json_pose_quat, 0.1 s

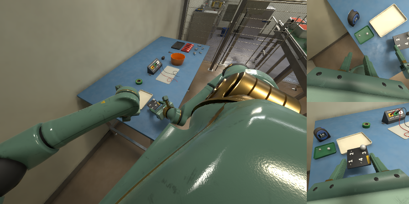R 341 -369 73, 84 -19 -50, -13 -98 16, 70. L 373 -169 172, 43 -6 -90, -55 -81 -21, 34. Camera 89 -57 606, 41 -48 -78, -75 -66 0
{"right": {"position": [0.341, -0.369, 0.073], "rotation": [0.103, 0.866, -0.017, 0.489], "gripper": 0.070}, "left": {"position": [0.373, -0.169, 0.172], "rotation": [0.039, -0.925, 0.309, -0.217], "gripper": 0.034}}

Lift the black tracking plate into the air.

{"right": {"position": [0.342, -0.356, 0.078], "rotation": [0.085, 0.863, 0.064, 0.494], "gripper": 0.060}, "left": {"position": [0.375, -0.180, 0.171], "rotation": [0.020, -0.895, 0.388, -0.220]}}
